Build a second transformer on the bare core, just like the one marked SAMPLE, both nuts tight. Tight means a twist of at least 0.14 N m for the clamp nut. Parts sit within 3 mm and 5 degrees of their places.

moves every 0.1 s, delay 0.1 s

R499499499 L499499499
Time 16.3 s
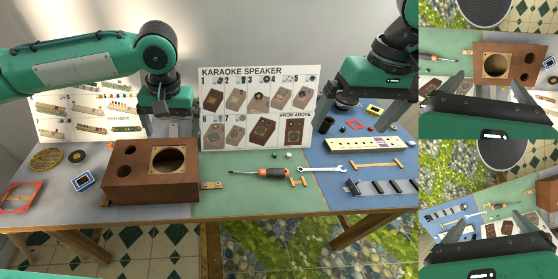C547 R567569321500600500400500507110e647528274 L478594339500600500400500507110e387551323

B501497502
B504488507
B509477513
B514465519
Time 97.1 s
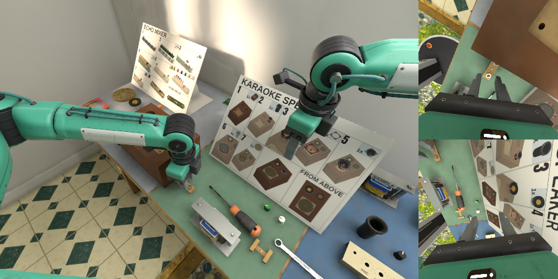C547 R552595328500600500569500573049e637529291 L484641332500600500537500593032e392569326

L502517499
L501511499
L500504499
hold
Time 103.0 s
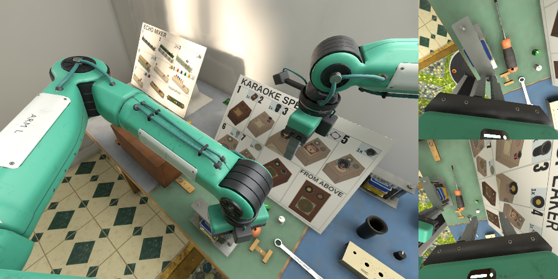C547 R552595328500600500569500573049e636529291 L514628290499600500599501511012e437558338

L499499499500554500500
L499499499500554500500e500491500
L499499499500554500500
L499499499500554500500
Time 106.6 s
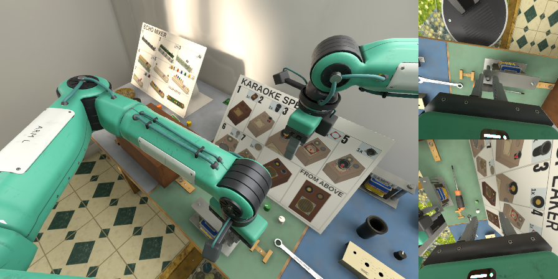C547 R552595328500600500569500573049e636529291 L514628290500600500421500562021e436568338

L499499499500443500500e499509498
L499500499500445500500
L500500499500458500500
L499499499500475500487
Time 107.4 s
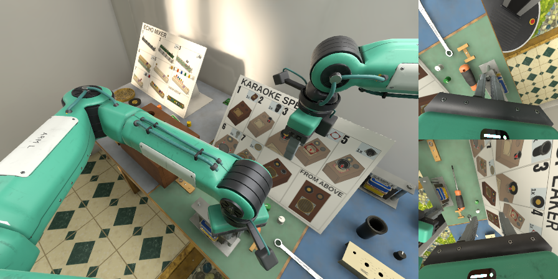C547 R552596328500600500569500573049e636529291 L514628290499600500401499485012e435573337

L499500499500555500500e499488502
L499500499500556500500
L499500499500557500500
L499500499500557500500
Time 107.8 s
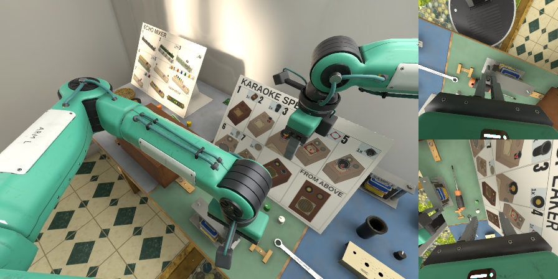C547 R552596328500600500569500573049e636529291 L515628290500600500420500560012e436569338

L499500499500557500500
L499500499500557500500e500488501
L499500499500557500500
L499500499500557500500
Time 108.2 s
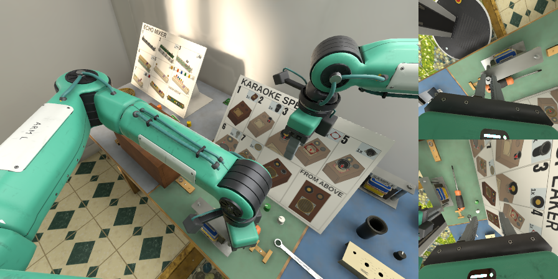C547 R552596328500600500569500573049e636529291 L515628290500600500491500600012e436565338

L499500499500556500500
L499500499500556500500
L499500499500557500500
L499500499500557500500
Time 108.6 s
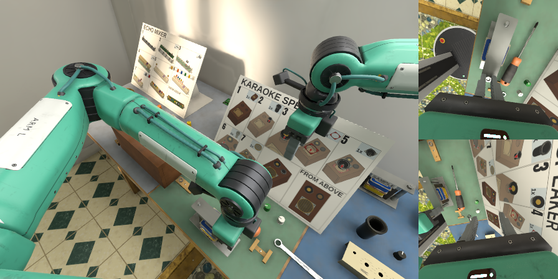C547 R552596328500600500569500573049e636529291 L515628290500600500559501580012e437561338

L499500499500557500500e501490500
L499500499500557500500
L499500499500557500500
L499500499500556499500
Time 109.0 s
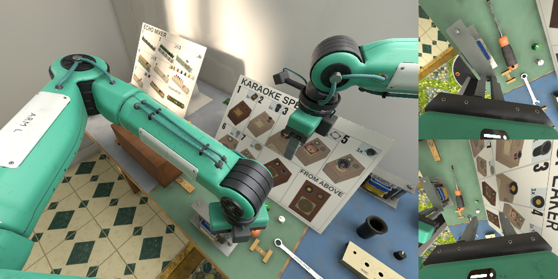C547 R552595328500600500569500573049e636529291 L514628290499600500600501500012e438557338

L499500499500557499500
L499500499500557500500
L499500499500557500500e500492500
L499499499500557500500
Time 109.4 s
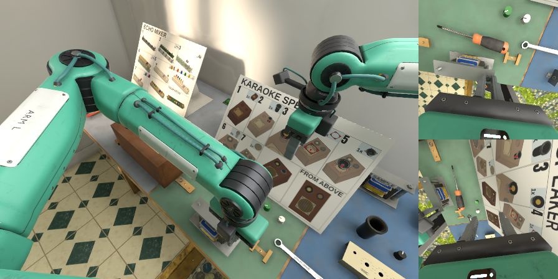C547 R552595328500600500569500573049e636529291 L514628290499600500567500426012e438554338

L499499499500557500500
L499499499500554500500
L499499499500541500500
L499499499500526500500
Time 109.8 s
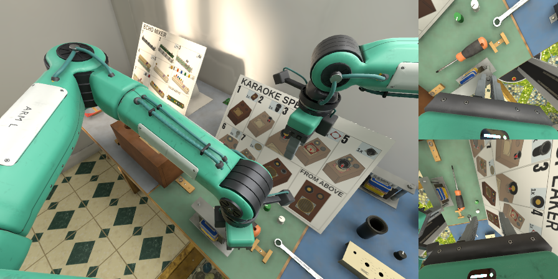C547 R552595328500600500569500573049e636529291 L514628290499600500494500400012e439551338

L499499499499513500500
hold
hold
hold
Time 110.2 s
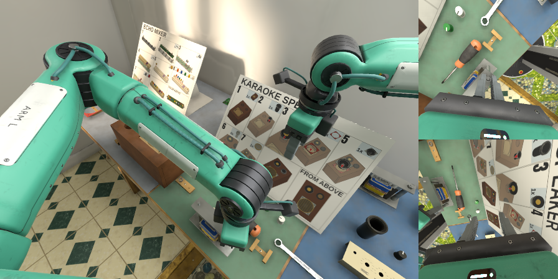C547 R552595328500600500569500573049e636529291 L514628290499600500477499403012e439551338

L499499499500494500510
L499500499501485500509
L499500499501468500500
L499499499500453500500e498503500
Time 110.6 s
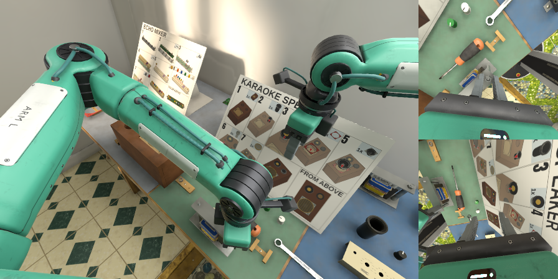C547 R552595328500600500569500573049e636529291 L514628290499600500493500400021e439551338

L499499500500445499500
L499499500500444500500
L499500499500443500500
L499500499501443500500
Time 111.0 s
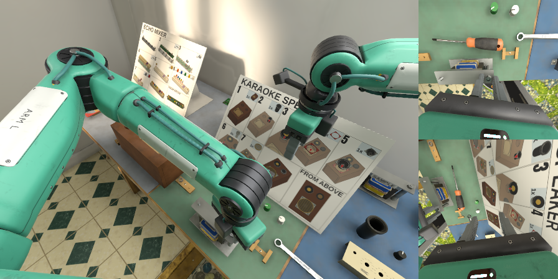C547 R552595328500600500569500573049e636529291 L514628290499600499566500425021e438553338

L499500499501443500500
L499499499500444500500e497506500
L499499499500444500500
L499499499500443500500
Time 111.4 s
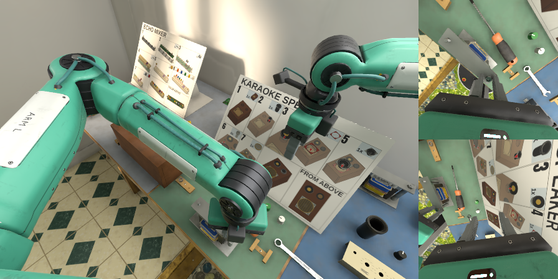C547 R552595328500600500569500573049e636529291 L514628290500600500599500488021e437556338

L499499499500443500500
L499500499500443500500
L499500499500443500500
L499499499500443500500e499506499
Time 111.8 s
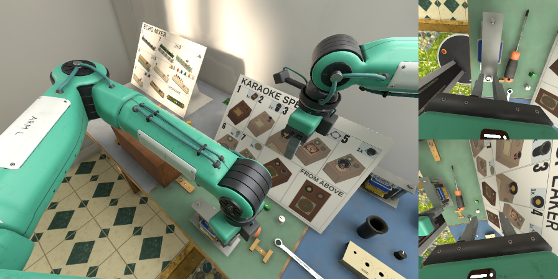C547 R552595328500600500569500573049e636529291 L514628290500600500569500573021e437560338

L499499499500444500500
L499500499500443500500
L499500499500443500500
L500499500500443500500
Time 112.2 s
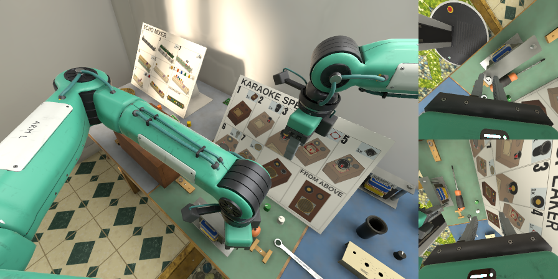C547 R552596328500600500569500573049e636529291 L514628290500600500503500600021e436563338

L500499499500443500500
L499499499500444501500e500507499
L499500499500444500500
L499500499501443500500
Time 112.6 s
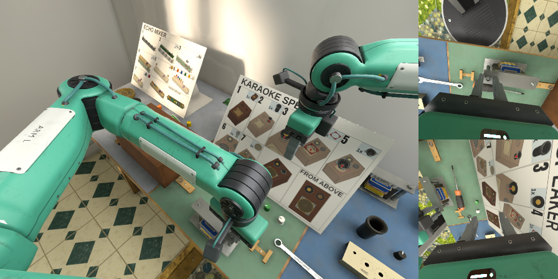C547 R552596328500600500569500573049e636529291 L514628290499600500428500569021e436567338

L499499499500443500500
L499499499500446500500
L499500499500459500500
L499499499501475500487
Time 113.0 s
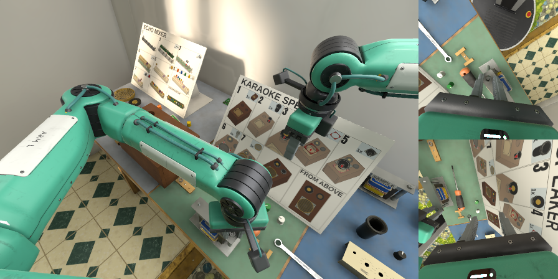C547 R552596328500600500569500573049e636529291 L514628290499600500400499495021e435572337

L499499499500493500500
L499500499500510500500e498496501
L499500499500531499500
L499500499500547500496
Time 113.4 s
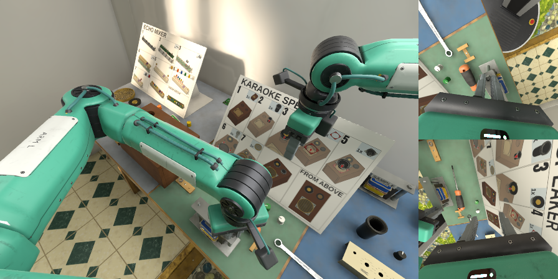C547 R552596328500600500569500573049e636529291 L514628290499600500401499485012e435573337

L499500499500555500500
L499500499500557500500
L499500499500557500500e501488501
L499500499500556500500
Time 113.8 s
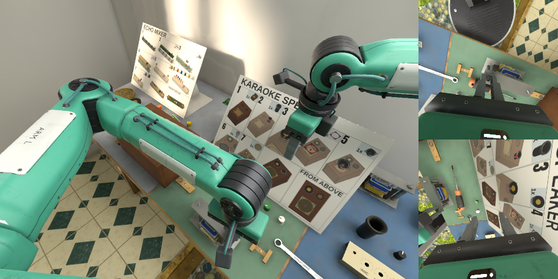C547 R552596328500600500569500573049e636529291 L515628290500600500420500561012e436569338

L499500499500557500500
L498500499500557500500
L498500499500557500500
L498500499500557500500e501490500
